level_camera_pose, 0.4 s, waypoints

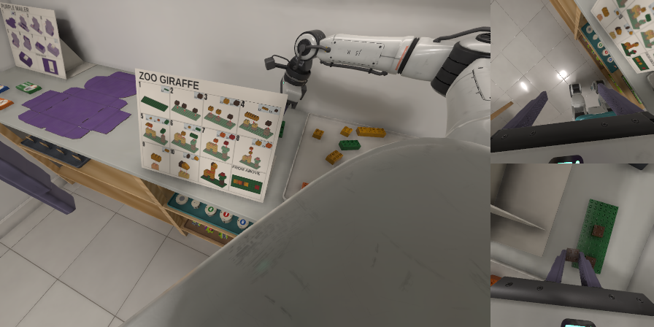R 100 429 521, -24 97 2, 14 1 99, 30. L -277 204 61, 0 100 0, 80 0 60, 128. Base. Head -37 52. Camera 499, 0 78 62, 100 0 0
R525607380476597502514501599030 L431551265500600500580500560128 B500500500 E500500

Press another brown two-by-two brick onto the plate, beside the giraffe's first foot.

R501608398477597505523500597020
